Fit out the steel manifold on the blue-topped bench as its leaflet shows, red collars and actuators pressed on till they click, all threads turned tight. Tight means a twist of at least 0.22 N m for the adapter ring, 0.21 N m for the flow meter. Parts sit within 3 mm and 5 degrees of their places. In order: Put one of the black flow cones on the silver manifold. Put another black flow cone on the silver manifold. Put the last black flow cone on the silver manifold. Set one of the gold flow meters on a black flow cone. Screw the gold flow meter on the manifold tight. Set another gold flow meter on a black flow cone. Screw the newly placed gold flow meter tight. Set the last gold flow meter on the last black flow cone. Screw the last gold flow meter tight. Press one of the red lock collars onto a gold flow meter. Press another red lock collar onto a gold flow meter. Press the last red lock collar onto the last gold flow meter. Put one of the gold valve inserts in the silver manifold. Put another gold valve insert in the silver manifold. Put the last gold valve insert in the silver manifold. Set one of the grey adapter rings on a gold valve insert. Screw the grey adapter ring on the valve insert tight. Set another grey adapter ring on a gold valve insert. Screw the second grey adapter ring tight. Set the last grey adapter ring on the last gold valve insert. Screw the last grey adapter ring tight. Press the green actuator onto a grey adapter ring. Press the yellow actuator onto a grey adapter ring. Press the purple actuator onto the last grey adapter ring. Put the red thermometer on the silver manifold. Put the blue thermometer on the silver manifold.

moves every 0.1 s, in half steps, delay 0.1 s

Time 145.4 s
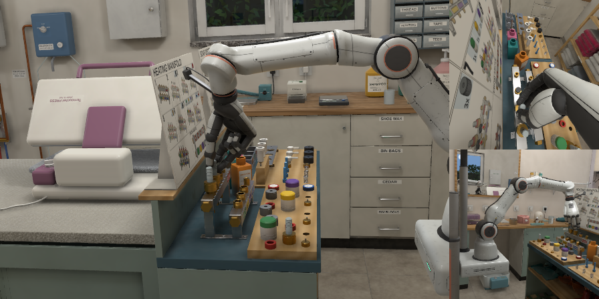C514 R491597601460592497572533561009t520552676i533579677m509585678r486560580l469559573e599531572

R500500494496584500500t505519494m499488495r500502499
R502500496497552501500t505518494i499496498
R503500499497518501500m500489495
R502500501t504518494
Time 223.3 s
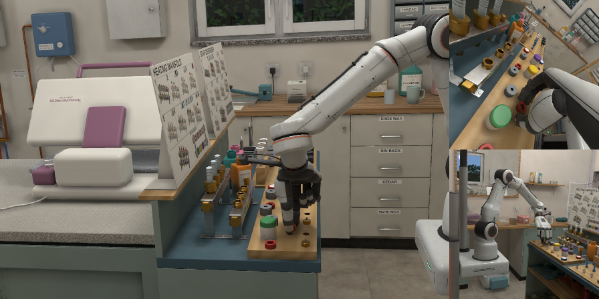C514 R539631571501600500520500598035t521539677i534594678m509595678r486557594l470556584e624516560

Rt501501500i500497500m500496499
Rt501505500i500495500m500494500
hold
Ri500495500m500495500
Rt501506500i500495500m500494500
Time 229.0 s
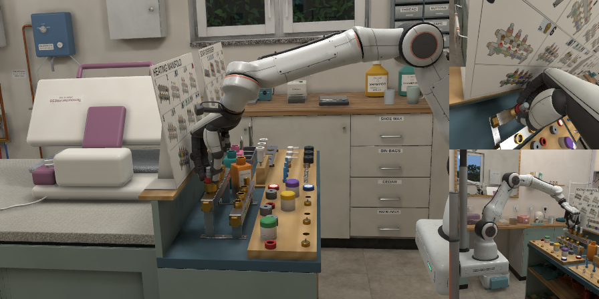C514 R488601587498600501445499584016t519544677i534582677m508581677r486561579l469560572e613521566

hold
R501518503
R502506501
R502498501
R502490501
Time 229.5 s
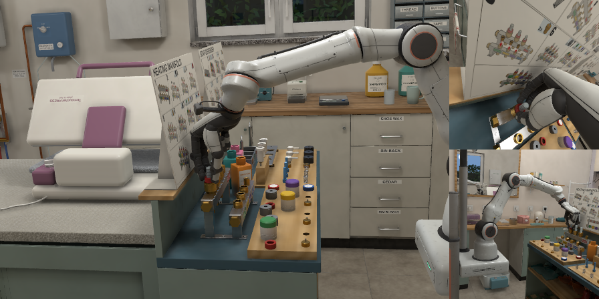C514 R488601587499600500445499584016t519544677i534582678m508581678r486561579l469560572e613521566

hold
hold
R501494503500498500500t504528491i497488496m500487494
R501496503t501510498i499496499m500496498
R501496503500498500500t500499500i500501500m500501500
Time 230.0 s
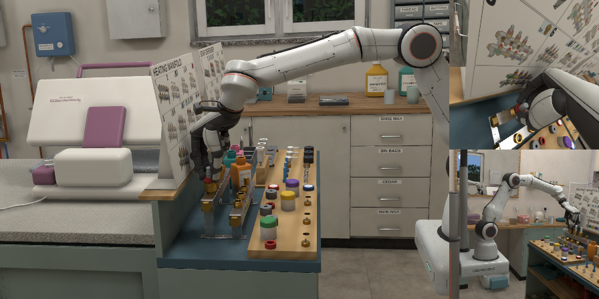C514 R488601587500600501445499583017t520544677i534583678m508582678r486561579l469560572e613521566

R502492501t500499500i500501500m500501500
R502474501t500499500i500502500m500502500
R504452500499498502500t500499500i500502500m500502500
R511434494500490500500t500496500i500506500m500507500r500499502l500499502
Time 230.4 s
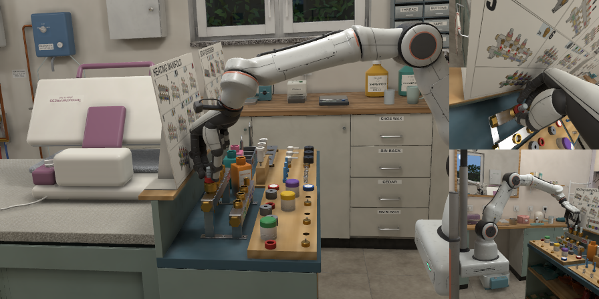C514 R487598587500600501444499583021t520542677i534584678m508583678r486561579l469560572e613521567

R520432483500480500500t501496499i500508500m500509500r500496504l500500504
R534468465500462500500t501498499i500507500m501508500r500497509l500498505
R547508450500444500500t501500499r500499506l501497508
R554532443500436500500t501501500r500500504l501498505
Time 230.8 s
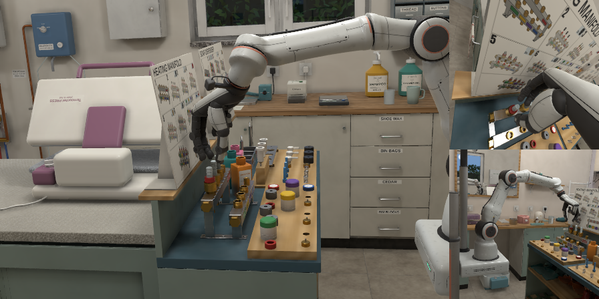C514 R493587581500600501427499568033t520538677i534593678m508593678r486557586l468558577e627515567

R555538441498436499500r500500503
R554540443498436499500r500500503l501500502
R554540443498436499500r500500503
R552538448496442500500r500500503l500500502
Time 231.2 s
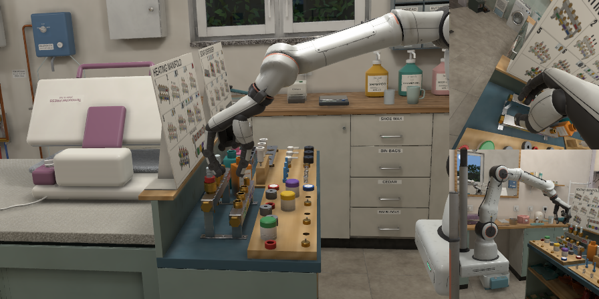C514 R503595570500600502405499531033t521539677i534593678m509594678r486557590l469557581e638512568

R549536451496444500500r500500503l500499502
R545534454496446498500
R544534451496448498500l501499501
R544536451496448498500
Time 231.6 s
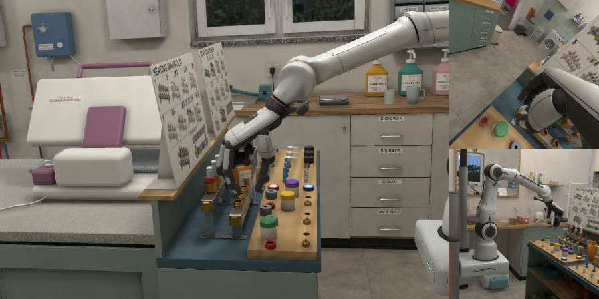C514 R513602559499600502401500488033t521539677i534593678m509594678r486557593l469556584e646511568

R546546452496448498500
R543560455496450498500
R529570471496466498500
R514574488494484498500
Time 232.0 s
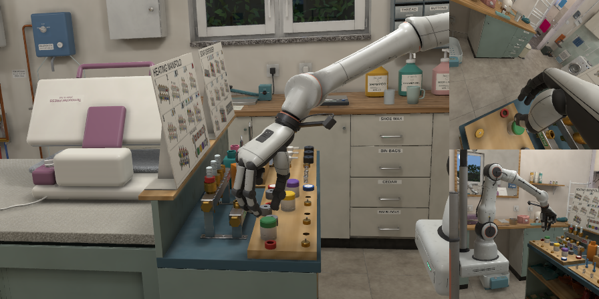C514 R523614548499600502414500448033t521539677i534593678m509594678r486557593l470556585e645511568

R505562498
R504544502
R504522502
hold
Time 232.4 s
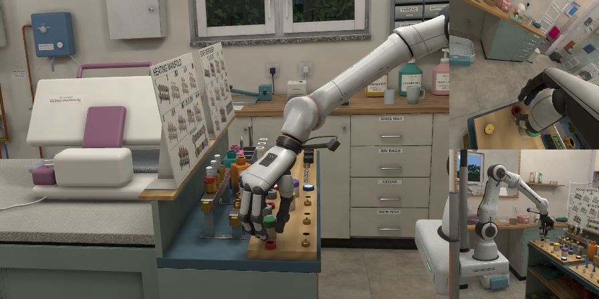C514 R524626547500600500417500445033t521539677i534593678m509594678r486557593l470556585e639512568

hold
R502508501
R503520499
R503524499
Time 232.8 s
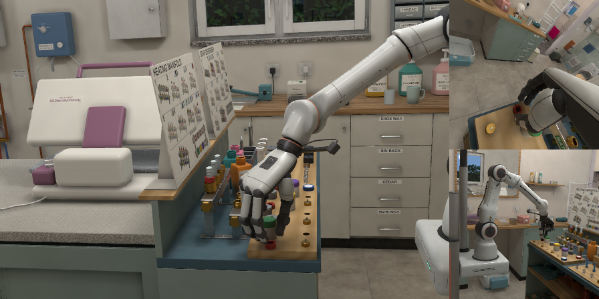C514 R524628547500600500416500445033t521539677i534593678m509594678r486557593l470556585e638512568

R502520501
R502510501502500501500
R502502501
R502500501500500500500
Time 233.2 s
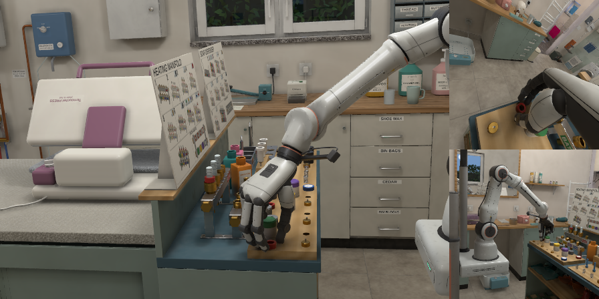C514 R524631547500600501416501445033t521539677i534593678m509594678r486557593l470556585e637512568

hold
hold
Rt500503500i500497500m500496500
Rt500505500i500495500m500494500
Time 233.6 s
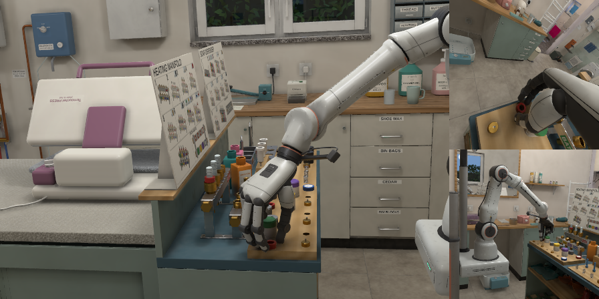C514 R524631547501600501416501445033t521540677i534593678m509594678r486557593l470556585e637512568

Ri500495500
Rt500506500i500495500m500494500
Rt500507500i500495500m500494500
Rt500507499i500495500m500494499
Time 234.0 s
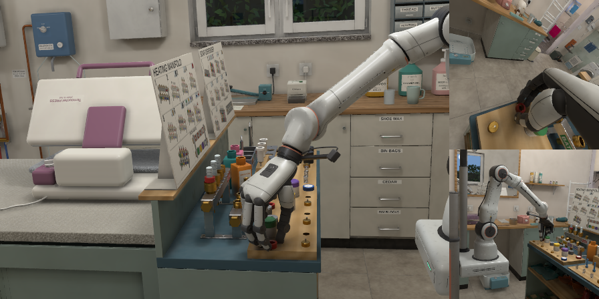C514 R525631547501600501416501445023t521542678i534586678m509585678r486557593l470556585e637512568

Rt500509499i500495500m500494500
Rt500506499i500499500m500499500
Rt501514496i499496498m500495497r500500499l500500498
Rt502523493i498493497m499492495r500500496l501500496
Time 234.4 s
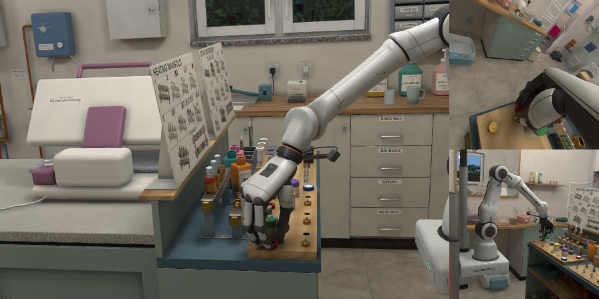C514 R525631547501600501416501445020t521543678i534584678m509583679r486557593l470556584e637512568

Rt502528491i498489496m499489494
Rt502526492r500500496l501501496
Rr500500496l501501496
R500498500r500500496
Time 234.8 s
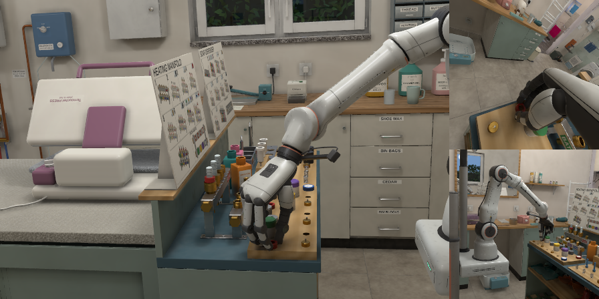C514 R525631547501600501416501445018t521545677i534584678m509583678r486557588l470556579e637512568

R500492500r500501496l500501497
R500472500r500501496l500501497
R502448501
R501422503500502500500i497489496r499501496l500501497
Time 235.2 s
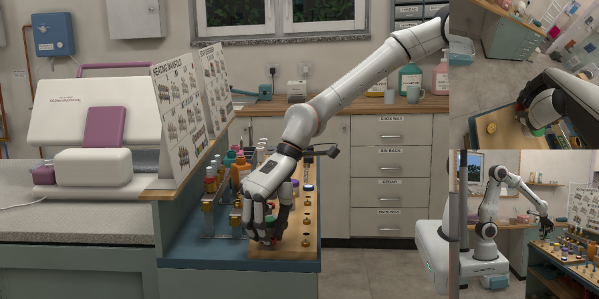C514 R524627546500600500416500445018t521545677i534584678m509583678r486558584l470558575e638512568

R495406511500508500500
R482406532500526500500
R469418554500544500500r500502499l500501499
R461440568500554500500
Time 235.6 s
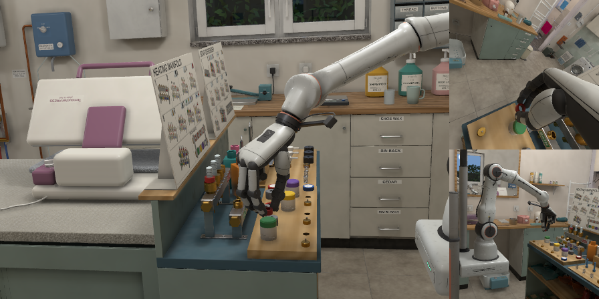C514 R520606553500600500408500462018t521545677i533584678m509583678r486559581l469559573e648510568

R456460573501558498500
R456470573501560498500r499502499
R456472573502558501500
R456470575504560502500
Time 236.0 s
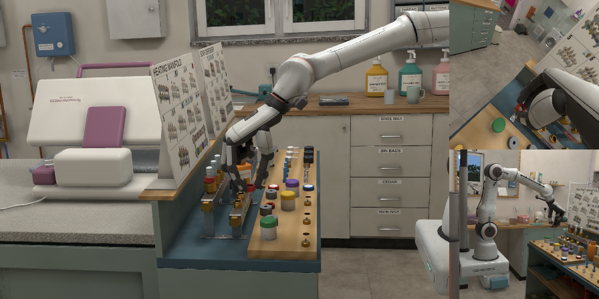C514 R511599568501600498400501505018t521545677i533584678m509583678r485561580l469559572e644511569

R454468578504564502500
R451468581504568500500
R450468583504568500500
R450468583504566500500
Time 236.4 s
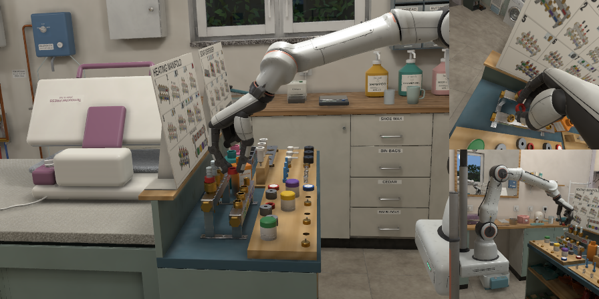C514 R502593583501600498412502547018t521545677i533584678m509583678r485561580l469559572e637512569

R452470578504564500500
R460478565504554500500
R474494547504538500500
R486504529504522500500
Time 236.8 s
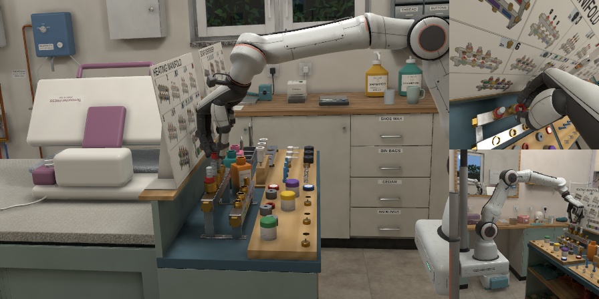C514 R491587599500600499442501581018t521545677i533584678m509583678r485561580l469559572e618518570

hold
hold
R504498502502500501500
hold
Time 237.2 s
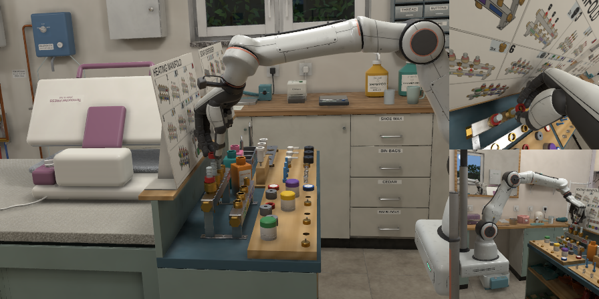C514 R490588601500600500445500583018t521545677i533584678m509583678r485561580l469559572e616519570

hold
R501508503499500502500
R501516507496500505500
R501520507
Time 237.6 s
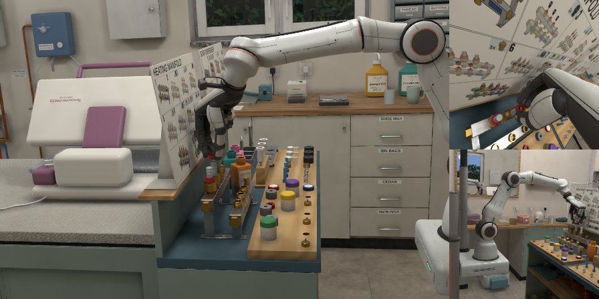C514 R490590601499600499445500583018t521545677i533584678m509583678r485561580l469559572e617519571

R503520503
R503526499
R502528501
R502528501
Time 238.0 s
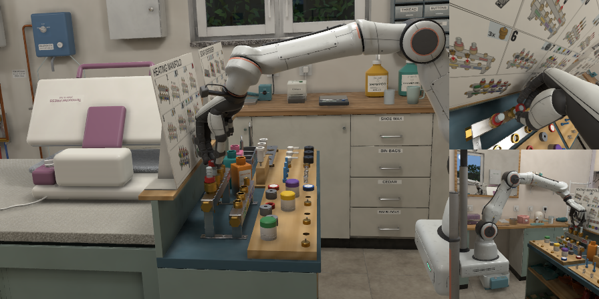C514 R490595602498600499445500583018t521545677i533584678m509583678r485561580l469559572e617519571

R502524501
hold
R502502501
hold
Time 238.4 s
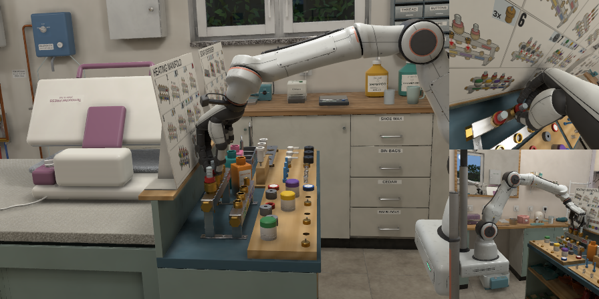C514 R490599602498600499445500583018t521545677i533584678m509583678r485561580l469559572e616519571

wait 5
R504500502t503533488i497485494m499485493
R504504502t504535487i497484494
R502510501i497483494m499484493
R501518503
R501520503
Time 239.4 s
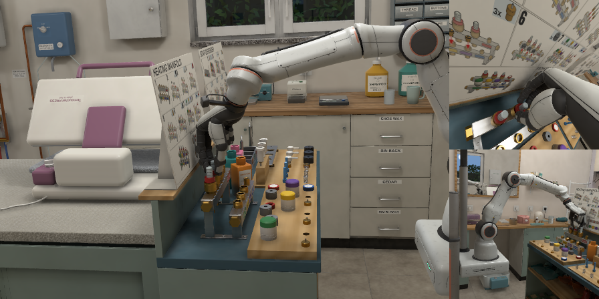C514 R490600602498600499445500583017t521545677i533584678m508583677r485561580l469559572e616519571

R504526502
R504528502
R502528501t504536486i498485494
hold
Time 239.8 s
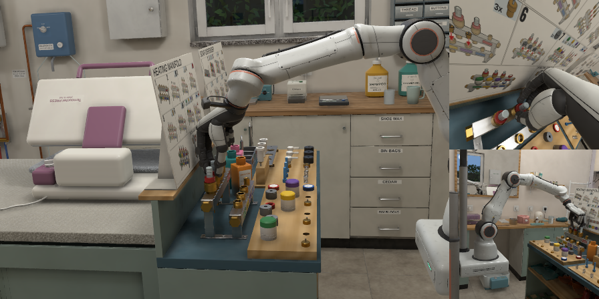C514 R490601602497600499445499583016t521545677i534583677m508582677r485561580l469559572e616519571

R501524503
R501516503
R504504502
R502496501
R501488503
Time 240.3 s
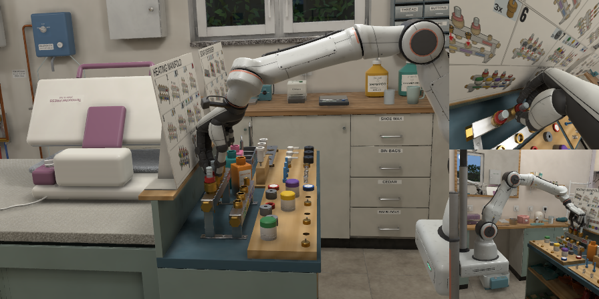C514 R490601602498600499445500583017t521545677i534583677m508582677r485561580l469559572e616519571

hold
hold
R502492501t503527491i497489496m500488494
R501496503499498502500t501509498i499496499m500496499
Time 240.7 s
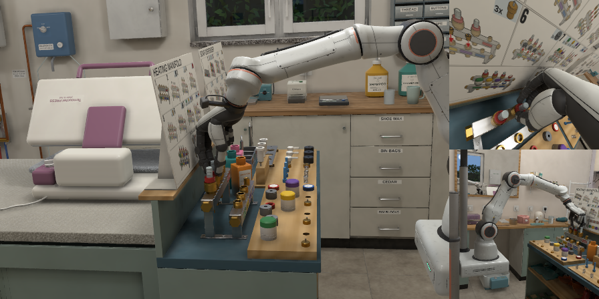C514 R490601602499600499445500584017t521545677i534583677m508582678r485561580l469559572e616519571

Rt500499500i500501500m500501500
R504490502500498500500t500499500
R502472501t500499500i500502500m500502500
R506450500t500499500i500502500m500502500
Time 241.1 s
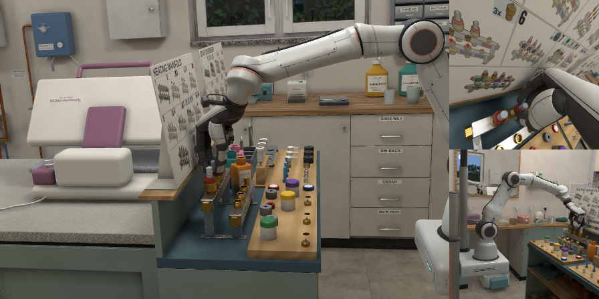C514 R490598602498600498444500583021t521542677i534585677m508584678r485561580l469559572e617519571

R522440505500502500500t500496499i500506500m500508500r500499502l500499502
R542448509500504500500i500507500m501509500r500500505l500500504
R565496516501508498500t500498500r500498505l501498505
R585550520501512498500i500504500r500497509l501497508
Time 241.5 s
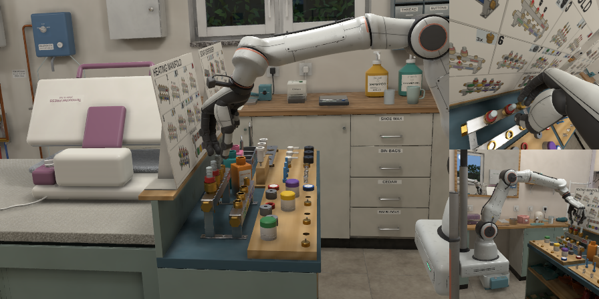C514 R498590604498600499447500585032t521539676i534592677m508593678r485560584l469559576e625516571

R592578523501514498500
R594580524502514496500i499501501r500501505l500500504
R595580522500514496500r500500503l501500502
R591578521502512496500r500500503l501500502
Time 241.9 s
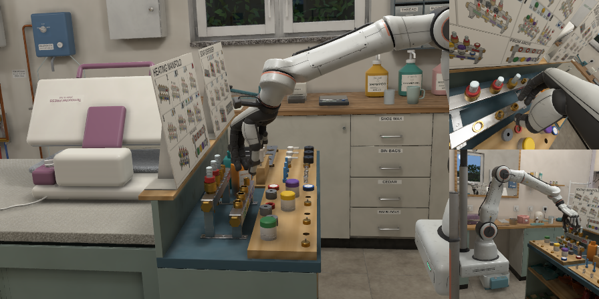C514 R519607609499600499456500590034t521539677i534594678m509593678r486558591l469556583e637512570

R567576515502510496500r500499502
R544576510r500499501l501499501
R520560504
R508542501501502498500
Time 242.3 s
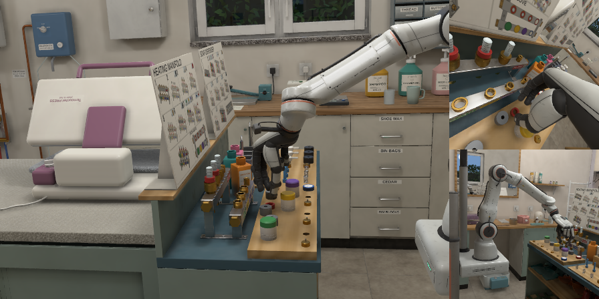C514 R529622611500600500460500591034t521539677i533594678m509593678r486557593l470555584e640512570

R503522499
R500506500
hold
hold
R500510500
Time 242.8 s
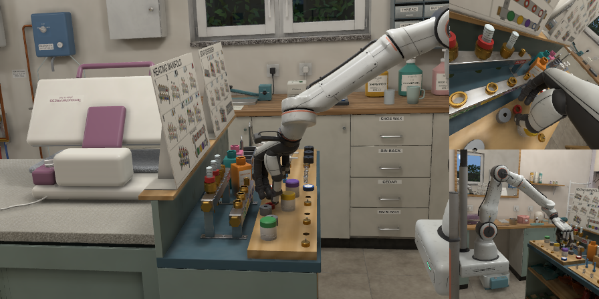C514 R529626611501600500460500592034t521539677i533594678m509593678r486557593l470555584e637512571

R500522500
R501526498
R503520499
R502510501
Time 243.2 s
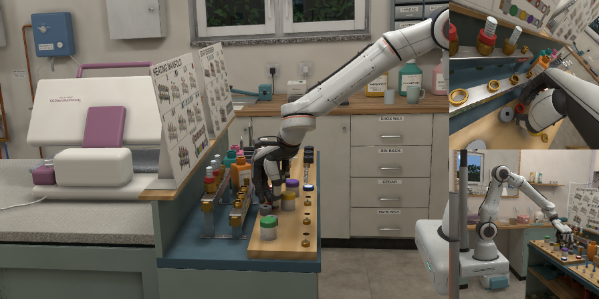C514 R529630611501600500460500592034t521539677i533594678m509593678r486557593l470555584e634513571

hold
Rt501501500
hold
Rt501504500i500496500m500497500
Rt501507500i500494500m500495500
Ri500493500
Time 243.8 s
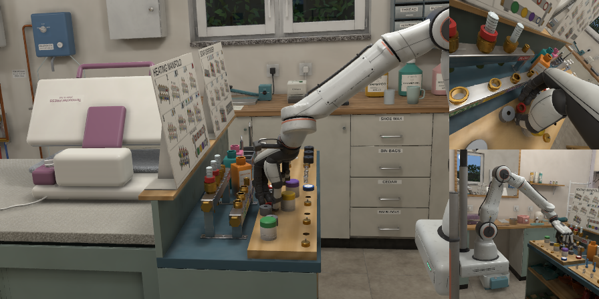C514 R529631611501600500460501592032t521539677i533592679m509592678r486557593l470555584e634513571

Rt501508499i500493499m500495500
Rt500508499i500493499m500495500
Rt500508499i500494500m500495500
Rt501506498i500499499m500499499
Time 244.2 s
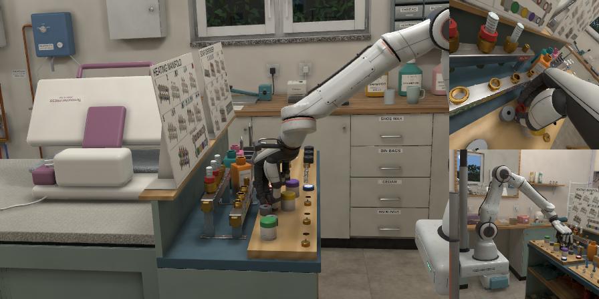C514 R529631611501600500460501592021t521543678i534584678m509586678r486557593l470555584e634513571

Rt502515496i499496498m500495497r500501497l500501498
Rt502523493i498492497m500492496r500500496l501500496
Rt502524492i498490496m500490495r500500496l501501496
Ri498489497m499489496r500500496l501501496
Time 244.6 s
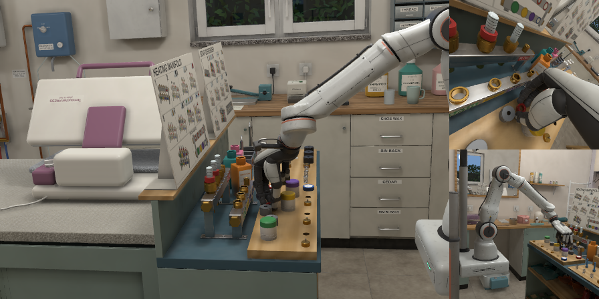C514 R529631611501600500460501592019t521546677i534584678m509586678r486557590l470555581e634513571

Ri498488496r500500496l501501496
Rr500501496
R502498501t502522493r500501496l500501497
R502490501r500501496l500501497
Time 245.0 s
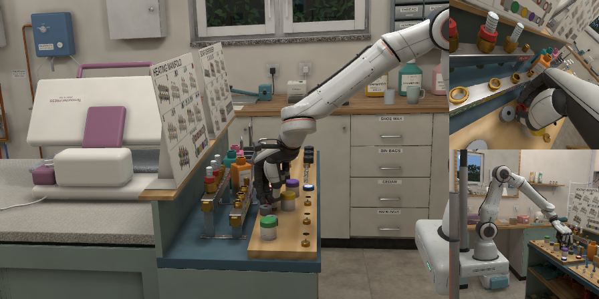C514 R529631611501600500460500592018t522546676i534584678m508586678r486557586l470557577e634513571

R502472501
R500450500r500501497l500501497
R496430500
R484418502t501522493r499502498l500501498
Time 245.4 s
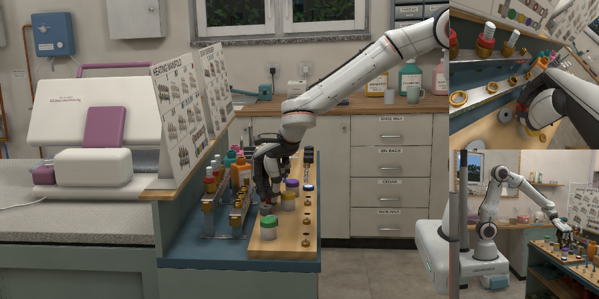C514 R529623611500600500460500592018t522546676i534584678m508586678r486558582l469558574e639512570

R461416505
R438418509
R422420511r500502499l500501500
R416422510
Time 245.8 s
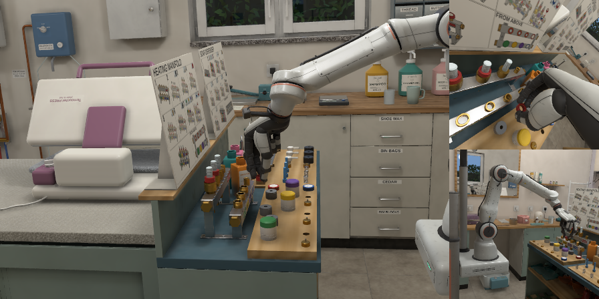C514 R521608612500600500460500592018t522546676i534584678m508586678r486560580l469559572e636512571

R416424510
R417426511
R426436510
R437452510
